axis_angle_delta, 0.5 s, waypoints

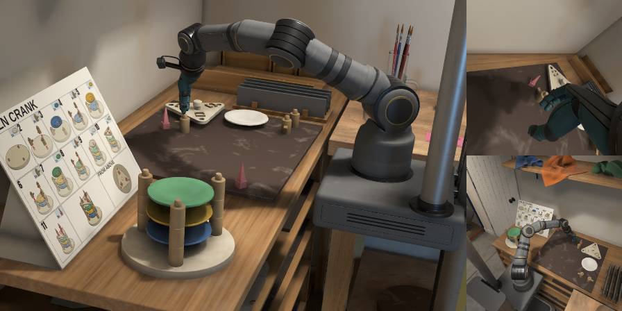R 587 -140 972, -3 16 -99, 33 -93 -16, 39, tips 13 14 104, 18 65 105, 4 65 105. Base. Camera -5 1542 1589, 24 -89 -39, -96 -28 6

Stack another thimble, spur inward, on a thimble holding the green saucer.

position: 2.6 -8.2 -1.3; rotation: -0.91 -0.13 -0.39 10.1; gripper: 3.9; thumb: 0.0 0.0 0.0
base: 0.0 0.0 0.0
